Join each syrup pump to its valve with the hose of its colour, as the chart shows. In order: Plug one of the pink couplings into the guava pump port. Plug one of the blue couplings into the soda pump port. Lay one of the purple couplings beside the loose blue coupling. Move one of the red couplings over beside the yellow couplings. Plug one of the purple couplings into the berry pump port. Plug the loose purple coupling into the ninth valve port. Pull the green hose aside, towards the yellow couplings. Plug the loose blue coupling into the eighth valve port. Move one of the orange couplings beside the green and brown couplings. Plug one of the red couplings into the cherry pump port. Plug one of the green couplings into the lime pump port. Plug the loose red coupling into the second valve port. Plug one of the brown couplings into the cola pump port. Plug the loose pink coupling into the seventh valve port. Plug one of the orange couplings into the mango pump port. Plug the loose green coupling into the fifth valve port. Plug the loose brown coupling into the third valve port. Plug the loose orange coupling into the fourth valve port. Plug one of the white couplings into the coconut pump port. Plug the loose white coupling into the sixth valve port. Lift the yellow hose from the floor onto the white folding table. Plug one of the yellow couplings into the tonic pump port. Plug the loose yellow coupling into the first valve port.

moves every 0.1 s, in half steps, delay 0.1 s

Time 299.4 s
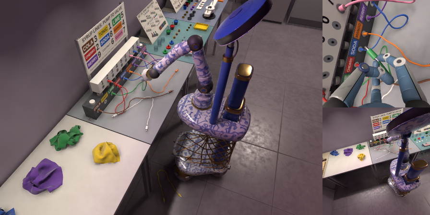C548 R463795595460565564554573459018t500527601i510506646m490505647e552702557

R421458558494452478500e487508546
R427468549491468475500e465518564
R438480540489480476500e456526565
R453490524489492479500e454528553
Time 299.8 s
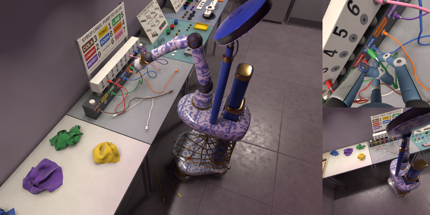C548 R445786607452576543578560481018t500528601i510506646m490505647e547705569

R467498515491498483500
R481502509495502490500
R490502505
R496500502500500500500
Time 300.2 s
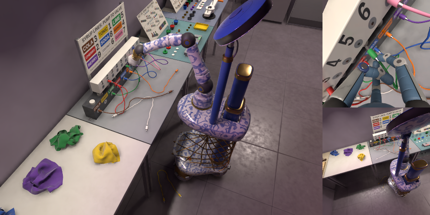C548 R439785610460583539584550479018t500528601i510506646m490505647e541709574

hold
hold
hold
hold
